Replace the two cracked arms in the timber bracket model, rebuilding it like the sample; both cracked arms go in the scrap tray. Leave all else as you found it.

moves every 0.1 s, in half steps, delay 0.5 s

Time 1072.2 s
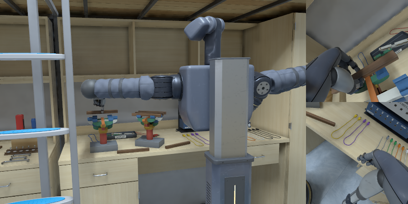C507 R630582621482596479460512591096t515488623i521606624m504606625r487607622l472604602e697504552 L414560655495598521523522405006t515468624i516439625m507456567r490459560l478459554e425518541

L498514499t501495499
L501508498
L503504497497500500500
L499502502485498496500
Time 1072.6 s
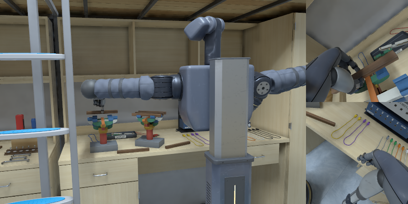C507 R630582621482596479460512591096t515488623i521606624m504606625r487607622l472604602e697504552 L414561655495598521523522405006t515468624i516439625m507456567r490459560l478459554e425519541

L498502509474500494500
L498504512471500494500
L499506510475500495500
L501504506485500496500
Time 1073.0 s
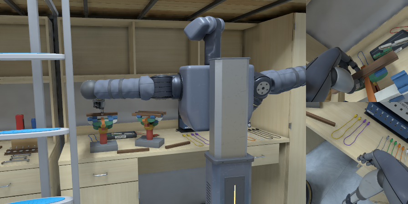C507 R630582621482596479460512591096t515488623i521606624m504606625r487607622l472604602e697504552 L414564654495597522523522405005t515468624i516438625m507456567r490459560l478459554e424519540

L500500500496500499500
hold
hold
hold
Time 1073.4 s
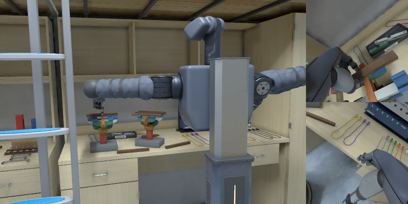C507 R630582621482596479460512591096t515488623i521606624m504606625r487607622l472604602e697504552 L414565655498600507524507403005t515468624i516438625m507456567r490459560l478459554e426519548

Lt501497499i500503499
Lt500499500i500501500
Lt500501500i500499500
Lt500502500i500498500
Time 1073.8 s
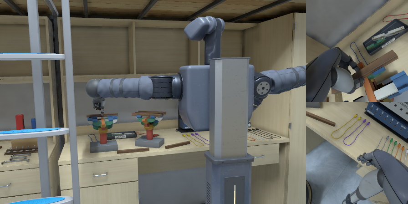C507 R630582621482596479460512591096t515488623i521606624m504606625r487607622l472604602e697504552 L414566655500600501524501403005t515468624i516438625m507456567r490459560l478459554e428518551

Lt500503500i500497500
hold
Lm500500502r500500501l500500501
Lm500501503r500500502l501501503
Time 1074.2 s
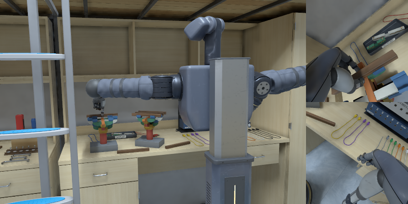C507 R630582621482596479460512591096t515488623i521606624m504606625r487607622l472604602e697504552 L414566655500600501524501403006t516468624i516438625m507456567r490459560l478459554e428518551

L500498500t500504500i500497500m500500505l501502503
L500490500m500500505r500500502l501501503
L500482500m500500502r500500502l500500502
L503472500m499500502l500500502
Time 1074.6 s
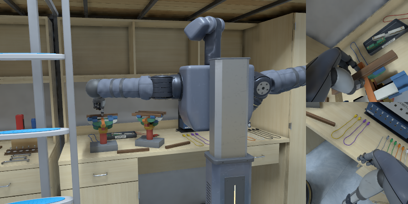C507 R630582621482596479460512591096t515488623i521606624m504606625r487607622l472604602e697504552 L414566655500600501524501403010t515471624i516435626m507456568r490459560l478459555e428518551

L508466499r499500502
L527464499500498500500
L550468500500496500500i499499500r500500502
L578480497500494500500
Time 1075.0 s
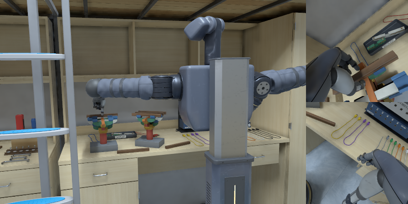C507 R630582621482596479460512591096t515488623i521606624m504606625r487607622l472604602e697504552 L414564655500600501524501403015t515475624i516432626m507457573r491459563l479461558e428518551

L599492497500492500500e502486501
L610500496498492499500
L613500498498492499500
L612502497498492499500
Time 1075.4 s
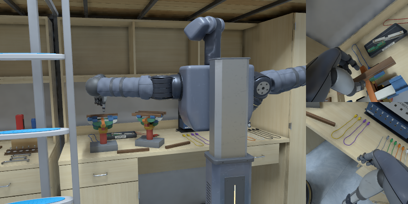C507 R630582621482596479460512591096t515488623i521606624m504606625r487607622l472604602e697504552 L419557655500600501526501403016t515475624i516432626m506457574r490459565l479461559e427516551

L612502497500492500500
L612500497500492500500
L613500495498492499500
L613500495498492499500e529490556
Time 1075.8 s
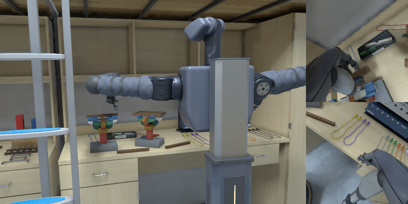C507 R630582621482596479460512591096t515488623i521606624m504606625r487607622l472604602e697504552 L442556654500600501532501405016t515475624i515431626m506457574r490459566l479461559e428514553

L612500497500492500500e537486562
L611500499500490500500e541484563
L612500497498490499500e549490567
L612498497498492499500
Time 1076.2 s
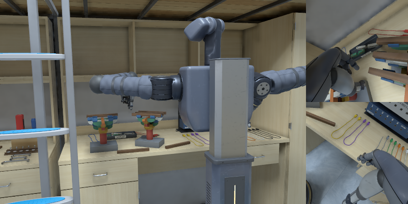C507 R630582621482596479460512591096t515488623i521606624m504606625r487607622l472604602e697504552 L466556653500600501537501407016t515475624i515431626m506457574r490459566l479461559e432514561

L612500497500492500500
L612500497500492500500
L612500497500492500500e576492566
L610502496498492499500e584490562
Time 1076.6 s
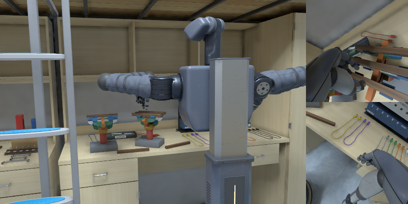C507 R630582621482596479460512591096t515488623i521606624m504606625r487607622l472604602e697504552 L490556653500600501544500410016t515475624i515431626m506457574r490459566l479461559e441511575

L608508496498492499500e590496557
L595530496499492502500e581512547
L578550497500494500500e567522535
L548564498e546536523
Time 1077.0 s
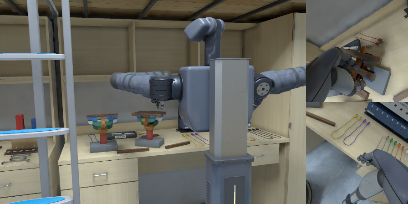C507 R630582621482596479460512591096t515488623i521606624m504606625r487607622l472604602e697504552 L514556652500600501549501413016t515475624i515431626m506457574r490459566l479461559e455510589

L521568499e522536511
L506568499
L501568498500500500500
L500568500
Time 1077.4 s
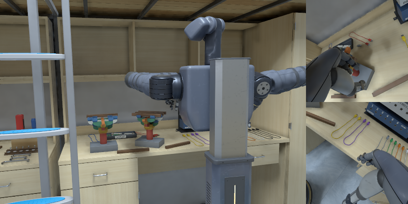C507 R631582621482596479460512591096t515488623i521606624m504606625r487607622l472604602e697504552 L533560651499600500553500415016t515475624i515431626m506457574r490459566l479461559e469510598

L500568500
L500568500
L498568499e504530498
L498568499
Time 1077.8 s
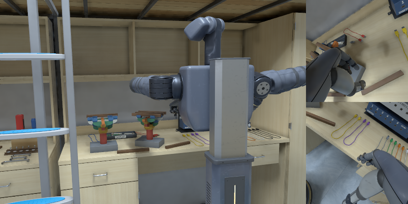C507 R630582621482596479460512591096t515488623i521606624m504606625r487607622l472604602e697504552 L537576651500600500554500416016t515475624i515431626m506457574r490459566l479461559e476520601

L500568500
L500568500
L498562499
L498546499
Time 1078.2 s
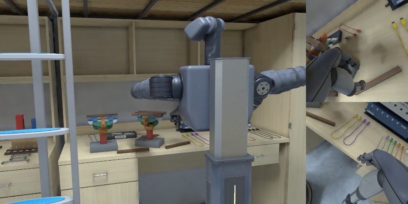C507 R630582621482596479460512591096t515488623i521606624m504606625r487607622l472604602e697504552 L538591651500600500554500416016t515475624i515431626m506457574r490459566l479461559e477528601

L500530500e506510499
L500514500
hold
hold
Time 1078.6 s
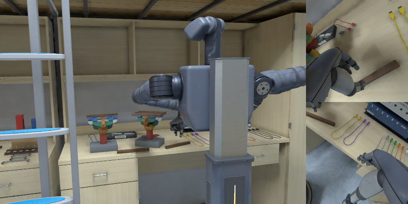C507 R630582621482596479460512591096t515488623i521606624m504606625r487607622l472604602e697504552 L538604651500600499554500416016t515475624i515431626m506457574r490459566l479461559e478534600

L497506497
L497514497
L495524496
L497530497t500496500i500505500
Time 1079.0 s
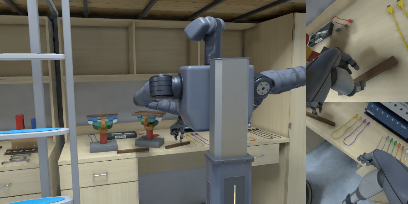C507 R630582621482596479460512591096t515488623i521606624m504606625r487607622l472604602e697504552 L538610651500600500554500416016t515475624i515431626m506457574r490459566l479461559e480537600

L497528497t500495500i500506500
L500518500i500506500
L500508500t500496500i501507500
Lt500496500i501507500
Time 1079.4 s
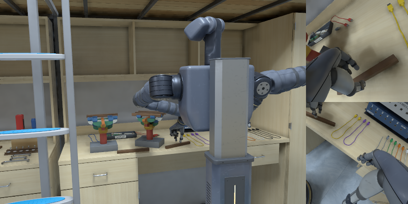C507 R630582621482596479460512591096t515488623i521606624m504606625r487607622l472604602e697504552 L537612651500600500554500416016t515475624i515431626m506457574r490459566l479461559e480539599

Li501507500
Lt500498499i500504498
Lt500496498i501506497m500500498r500500498l500500498
Lt500495498m501500497r500500497
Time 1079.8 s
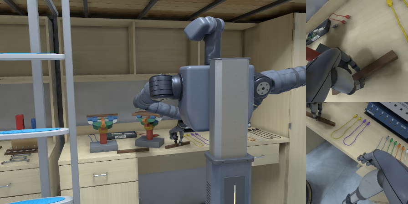C507 R630582621482596479460512591096t515488623i521606624m504606625r487607622l472604602e697504552 L537617650500600500554500416009t515471624i515437626m506457574r490459566l479461559e480541599

Lt500492499i501506499l501500497
L500494500m500500497r500500497
L500484500m500500497r500500497l501499498
L500462500
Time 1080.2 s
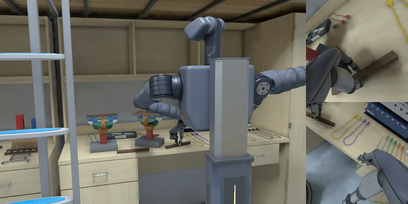C507 R630582621482596479460512591096t515488623i521606624m504606625r487607622l472604602e697504552 L537617650500600500554500416007t515470624i516441625m506457574r490459566l479461559e480541599

L500442500e488464505
L500418500t501494498i501508498m500499498r499499499l500499499e486450507
L500402500500500500500e485446506
L500392500e482444503
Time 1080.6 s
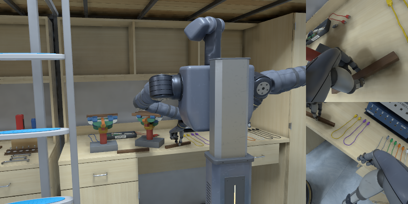C507 R630582621482596479460512591096t515488623i521606624m504606625r487607622l472604602e697504552 L537615650500600500554500416006t515469625i516440626m506457570r490459562l479461556e480541599

L500388500e489444504
L500386500e490438502
L500388500e496442502
L498390499e494442498
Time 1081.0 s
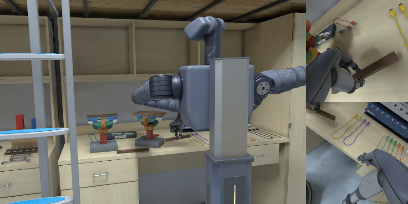C507 R630582621482596479460512591096t515488623i521606624m504606625r487607622l472604602e697504552 L537602650500600500554500416006t515469625i516440626m507456568r490459560l479460555e478534600

L494394498e491446495
L473414498502502501500e475456487
L447440498502504501500e451466475
L417472493504506501500
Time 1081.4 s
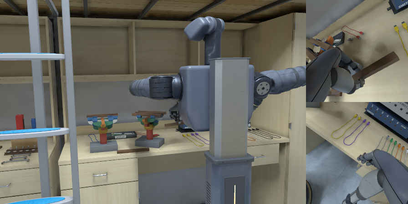C507 R630582621482596479460512591096t515488623i521606624m504606625r487607622l472604602e697504552 L537575651500600500554500416006t515470624i516441626m507456567r490459560l479459555e475519601

L397488492506508502500
L387498492506510502500
L388500490504510501500e408504426
L388500490503508503500e416506422
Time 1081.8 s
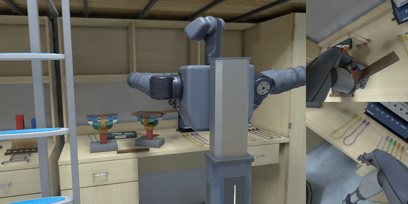C507 R631582621482596479460512591096t515488623i521606624m504606625r487607622l472604602e697504552 L533558650499600501553501415006t515470624i516441626m507456567r490459560l479459555e472511599

L388500490505508504500e423508418
L388500490506508502500e429506410
L388500490506508502500
L387498492506510502500
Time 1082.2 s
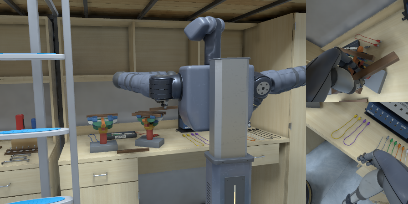C507 R630582621482596479460512591096t515488623i521606624m504606625r487607622l472604602e697504552 L508555649499600505547505412006t515470624i516441626m507456567r490459560l479459555e449510584

L389496493506510502500
L388500490506508502500
L388500490506508502500e471506419
L388500490506508502500t502493499i500506498e479500425
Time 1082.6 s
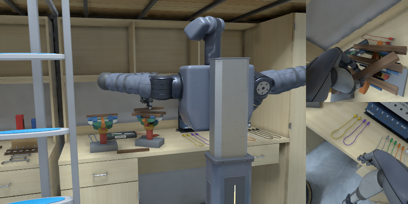C507 R630583621482596479460512591096t515488623i521606624m504606625r487607622l472604602e697504552 L487556647497600508542509410006t515470624i516441626m507456567r490459560l479459555e438511571

L388498490506508502500
L388498490506508502500
L389498493506510502500
L390500492505510504500
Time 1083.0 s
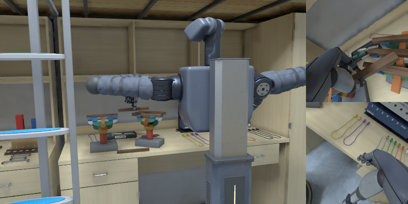C507 R630582621482596479460512591096t515488623i521606624m504606625r487607622l472604602e697504552 L460555645496599513535514407006t515470624i516441626m507456567r490459560l479459555e426514547

L397502492505508504500
L420510493506506502500
L443522494504504501500
L470526498
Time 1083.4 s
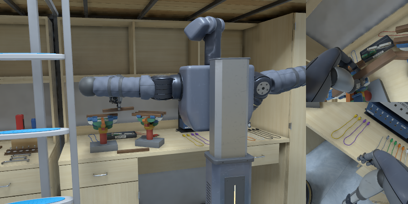C507 R630582621482596479460512591096t515488623i521606624m504606625r487607622l472604602e697504552 L436555643496598518528518406006t516469625i516441626m507456567r490459560l479459555e423516534

L490524499
L500512500
L501504498
Lt499493498
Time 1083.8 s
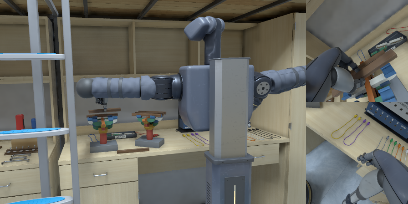C507 R630582621482596479460512591096t515488623i521606624m504606625r487607622l472604602e697504552 L419557642495598521524521405006t516469625i515441626m507456567r490459560l479459555e423517529

hold
L500500500499502502500
L500506500499506502500
L499512502497510503500
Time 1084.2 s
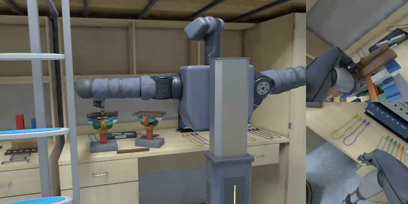C507 R630582621482596479460512591096t515488623i521606624m504606625r487607622l472604602e697504552 L416560642495598521523522405006t517469625i515441626m507456567r490459560l479459555e423517528

L499516502499508502500
L500514500
L501508496
L501504496497500500500
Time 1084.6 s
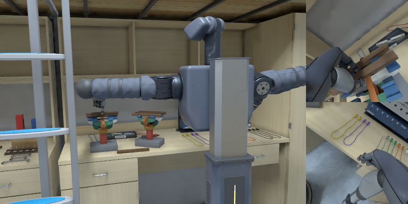C507 R630582621482596479460512591096t515488623i521606624m504606625r487607622l472604602e697504552 L416561642495598521521521405006t515469625i515440626m507456567r490459560l479459555e423517528

L499502502486500498500
L498504509474500494500
L500506513471500491500
Re500502500 L498506512475502495500e507488548
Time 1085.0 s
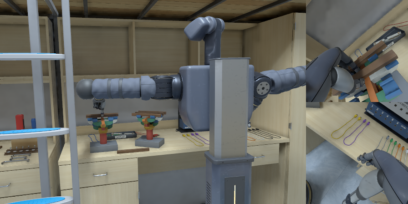C507 R630582621482596479460512591096t515488623i521606624m504606625r487607622l472604602e697504552 L416564642495598520518521404006t515469625i515440626m507456567r490459560l479459555e423518528

L501502506486502498500
L500498500496500499500
hold
hold
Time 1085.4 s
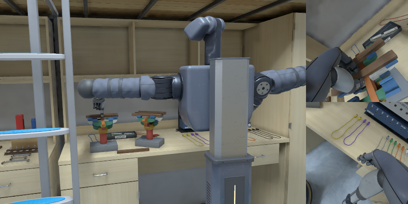C507 R630582621482596479460512591096t515488623i521606624m504606625r487607622l472604602e697504552 L416565642498600508518508402006t515469625i515440626m507456567r490459560l479459555e423517533

hold
L502500501500498500500
L500500500500496500500t500495499i501505499
Lt500498500i500502500
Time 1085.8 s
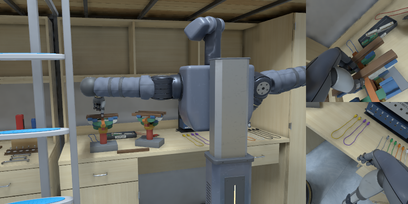C507 R630582621482596479460512591096t515488623i521606624m504606625r487607622l472604602e697504552 L416565643500600499518499402006t516469625i515440626m507456567r490459560l479459555e424516540

L500500500t500501500i500499500
Lt500502500i500498500
Lt500503499i500497499
Lt500504500i499496500
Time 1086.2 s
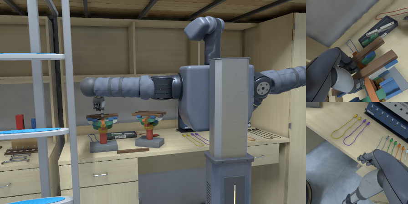C507 R630582621482596479460512591096t515488623i521606624m504606625r487607622l472604602e697504552 L416566643500600499519499402006t515469625i515440626m507456567r490459560l479459555e424516540

Lt500504500i499494500m500500502r500500502l500500502
Lt500501500i500496500l500502503
Lt500499500i500498499m500500502
Lt500498500i500500499m500500502r500500502l500501503
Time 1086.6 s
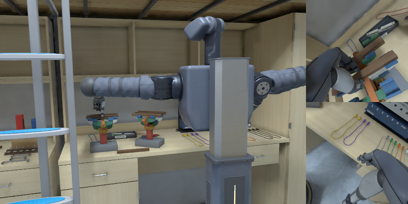C507 R630582621482596479460512591096t515488623i521606624m504606625r487607622l472604602e697504552 L416566643500600499519499402009t515471625i516438626m507456567r490459560l479459555e424516540

L500498500t500501500i500497500m500500502r500500502
L500490500i500497500m500500502r500500502
L501482498500502500500m500500502r500500502
L501472498m500500502
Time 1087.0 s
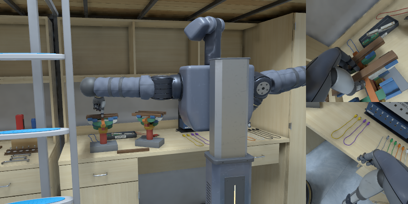C507 R630582621482596479460512591096t515488623i521606624m504606625r487607622l472604602e698504552 L416566643500600499519499402014t515474625i515434626m507456569r490459562l478461557e424516540

L505466497500502500500r500501501
L525464492m500500502r500501501
L548468483
L574480473m500501501
L592494468500498500500
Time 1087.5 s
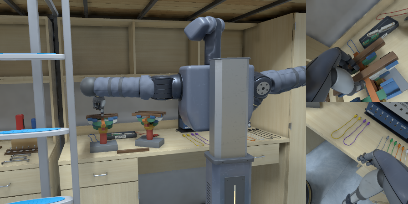C507 R630582621482596479460512591096t515488623i521606624m504606625r487607622l472604602e697504552 L416563643500600499519499402016t515475625i515431625m507456572r490459565l478461559e424515540

L602500462
L604502462500498500500
L604504462501498498500
L602512465501498498500
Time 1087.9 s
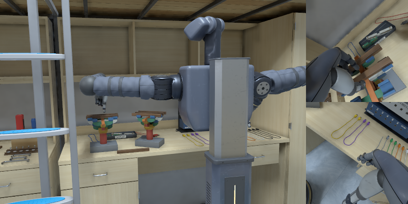C507 R630582621482596479460512591096t515488623i521606624m504606625r487607622l472604602e698504552 L423556640500600499518499402016t515475625i515431625m507456574r490460566l478461559e424514536

L591532469498498499500e502496507
L576554475498498499500
L548564483
L523568491
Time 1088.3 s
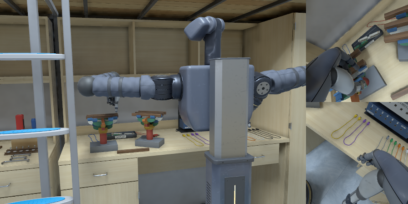C507 R630582621482596479460512591096t515488623i521606624m504606625r487607622l472604602e698504552 L445556633499600500520500402016t515475625i515431625m507457574r490460566l478461559e423515532

L508568496
L501568498
L500568500
L500568500
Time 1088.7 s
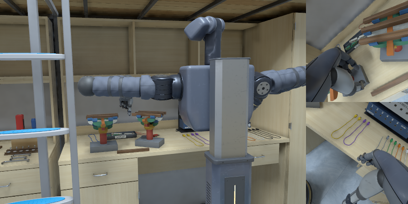C507 R630582621482596479460512591096t515488623i521606624m504606625r487607622l472604602e698504552 L463564626500600500521500402016t515475625i515431625m507457574r490460566l478461559e424516534

L500568500
L497568500
L500568500
L500568500
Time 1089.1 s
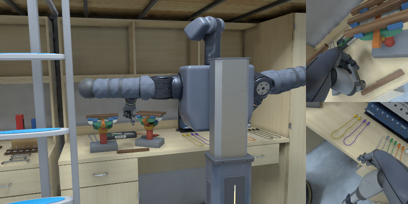C507 R630582621482596479460512591096t515488623i521606624m504606625r487607622l472604602e697504552 L465579625500600500521500402016t515475625i515431625m507457574r490460566l478461559e424519536

L500564500e505512519
L500560500
L500546500
L500532497
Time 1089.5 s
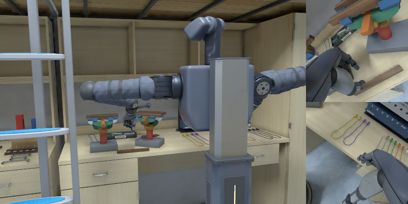C507 R630582621482596479460512591096t515488623i521606624m504606625r487607622l472604602e697504552 L465592626500600500521500402016t515475625i515431625m507457574r490460566l478461559e424522538

L498514499
hold
hold
hold
